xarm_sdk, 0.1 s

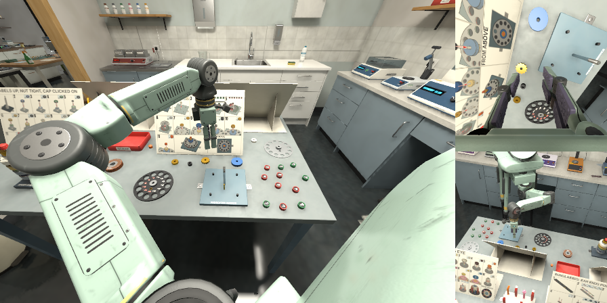R 670 -261 140, 0 0 -100, -95 31 0, 44. Base. Head -34 40. Camera 226 -46 492, 63 -43 -64, -56 -83 0
arm.set_servo_cartesian([669.5, -261.5, 140.0, -179.9, -0.1, -108.1])
arm.set_gripper_position(310)
base.move(0.0, 0.0, 0.0)
head.move(-34.4, 40.1)

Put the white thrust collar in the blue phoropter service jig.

arm.set_servo_cartesian([669.2, -262.7, 139.8, -179.9, 0.0, -108.1])
base.move(-6.7, -16.5, 0.0)
